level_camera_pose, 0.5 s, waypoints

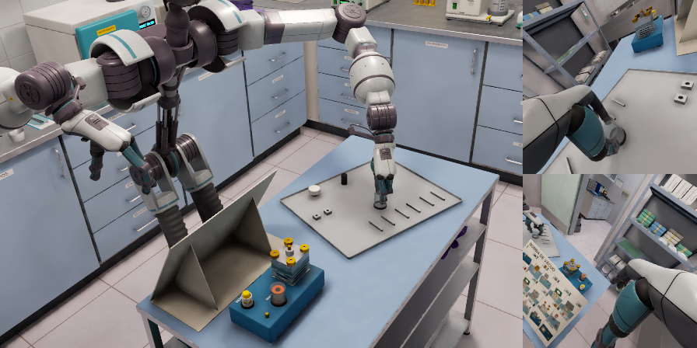R -362 611 1003, 0 100 1, 93 0 -37, 119, tips 21 -14 152, 30 130 154, 6 130 155. L 305 1019 1452, -1 100 0, -6 0 100, 18, tips 21 -31 153, 23 -85 154, 9 -55 79. Base. Camera 1075, -5 53 85, 100 8 0
R409653501500600501593500463119t500500500i500500500m500500500 L576755613499600500494500600018t500500500i500500500m500500500 B500500500

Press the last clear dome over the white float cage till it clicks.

L563741598500600500507500600004t501483496i502515496m500498500
